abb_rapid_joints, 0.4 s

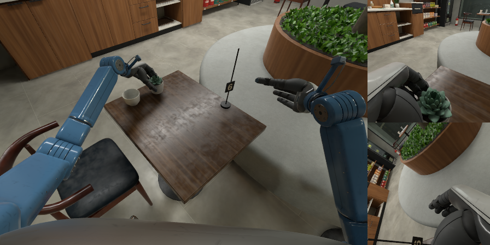R joints 12 30 1 131 24 -76 117, 741 -297 1019, 71 66 -26, 53 -73 -42, 136, tips 21 -15 175, 30 148 177, 6 149 178, -18 150 173, -40 147 146. L joints 45 23 -23 69 50 -59 29, 970 226 826, 8 -57 -82, -99 -14 0, 74, tips 21 -20 177, 30 -116 178, 5 -114 178, -17 -109 173, -39 -113 155. Torso joints 317. Camera 137 5 1429, 67 4 -74, 7 -100 0
T_ROB_R: MoveAbsJ [12.4,30.0,0.5,130.6,24.3,-75.6,117.3], vmax, fine, tool0;
T_ROB_R: g_MoveTo 136.3;
T_ROB_R: Set_thumb [21.2,-15.5,175.3];
T_ROB_R: Set_index [29.9,148.4,177.0];
T_ROB_R: Set_middle [5.6,149.1,178.0];
T_ROB_R: Set_ring [-17.8,149.7,172.7];
T_ROB_R: Set_little [-39.9,147.0,145.9];
T_ROB_L: MoveAbsJ [45.1,23.4,-22.7,68.7,49.6,-59.1,28.5], vmax, fine, tool0;
T_ROB_L: g_MoveTo 74.2;
T_ROB_L: Set_thumb [20.8,-19.7,176.7];
T_ROB_L: Set_index [30.0,-116.0,178.1];
T_ROB_L: Set_middle [5.3,-114.5,177.7];
T_ROB_L: Set_ring [-17.5,-109.5,172.6];
T_ROB_L: Set_little [-38.8,-112.8,155.5];
Set_torso [317.3];

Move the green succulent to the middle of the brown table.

T_ROB_R: MoveAbsJ [12.5,30.0,0.6,130.7,24.4,-75.7,117.3], vmax, fine, tool0;
T_ROB_L: MoveAbsJ [43.5,23.3,-23.9,73.8,44.7,-59.8,36.5], vmax, fine, tool0;
T_ROB_L: g_MoveTo 59.4;
T_ROB_L: Set_thumb [22.5,-37.5,174.8];
T_ROB_L: Set_index [29.0,-104.4,177.3];
T_ROB_L: Set_middle [5.8,-109.1,176.6];
T_ROB_L: Set_ring [-17.5,-109.2,172.5];
T_ROB_L: Set_little [-38.7,-112.6,155.5];
